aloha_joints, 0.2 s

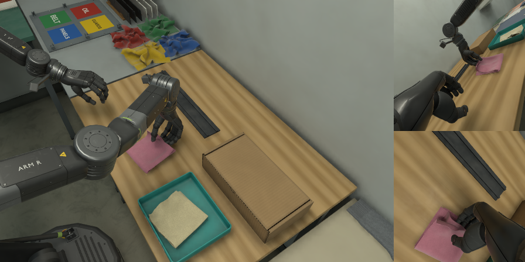R joints 74 -1 -78 34 71 -84 28, 545 -26 44, -61 -7 -79, 78 10 -62, 23, tips 15 28 124, 21 66 125, 4 66 125, -12 66 121, -28 68 109. L joints 87 71 -120 120 -12 -12 89, 430 204 97, 32 -26 -91, -70 58 -41, 28, tips 15 -25 124, 21 -68 126, 4 -69 125, -13 -69 122, -28 -71 109. Torso joints 366. Base. Camera 298 -649 841, 36 55 -76, 84 -54 0
[1.512, 1.247, -2.094, 2.093, -0.213, -0.213, 1.559, 0.30, 0.015, -0.025, 0.124, 0.021, -0.068, 0.126, 0.004, -0.069, 0.125, -0.013, -0.069, 0.122, -0.028, -0.071, 0.109, 1.283, -0.025, -1.361, 0.591, 1.245, -1.457, 0.488, 0.24, 0.015, 0.028, 0.124, 0.021, 0.066, 0.125, 0.004, 0.066, 0.125, -0.012, 0.066, 0.121, -0.028, 0.068, 0.109, 0.366, 0.000, 0.000, 0.000]

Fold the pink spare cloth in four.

[1.501, 1.245, -2.087, 2.090, -0.220, -0.213, 1.563, 0.30, 0.015, -0.024, 0.124, 0.021, -0.068, 0.126, 0.004, -0.069, 0.125, -0.013, -0.069, 0.122, -0.028, -0.072, 0.109, 1.290, -0.022, -1.373, 0.597, 1.238, -1.426, 0.493, 0.28, 0.015, 0.026, 0.124, 0.021, 0.068, 0.125, 0.004, 0.068, 0.125, -0.012, 0.068, 0.121, -0.028, 0.070, 0.109, 0.367, 0.000, 0.000, 0.000]
